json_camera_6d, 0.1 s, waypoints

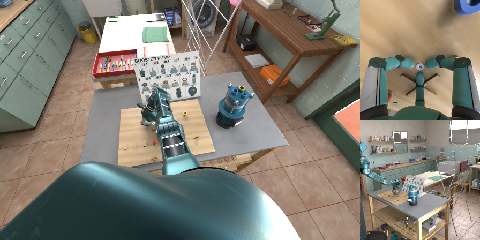R -168 24 876, 0 54 84, 92 -33 22, 28, tips 0 -22 137, 19 11 136, -19 11 137. Base. Head 34 57. Camera 760, 0 -54 -84
{"arm": {"position": [-0.168, 0.024, 0.876], "rotation": [-0.398, -0.772, 0.495, 0.917, -0.334, 0.217], "gripper": 0.028, "thumb": [0.000, -0.022, 0.137], "index": [0.019, 0.011, 0.136], "middle": [-0.019, 0.011, 0.137]}, "base": [0.000, 0.000, 0.000], "head": [0.600, 0.999]}

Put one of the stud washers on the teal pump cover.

{"arm": {"position": [-0.168, 0.024, 0.876], "rotation": [-0.396, -0.773, 0.496, 0.918, -0.335, 0.211], "gripper": 0.024, "thumb": [0.000, -0.018, 0.137], "index": [0.017, 0.010, 0.136], "middle": [-0.016, 0.010, 0.137]}, "base": [0.000, 0.000, 0.000], "head": [0.595, 0.999]}
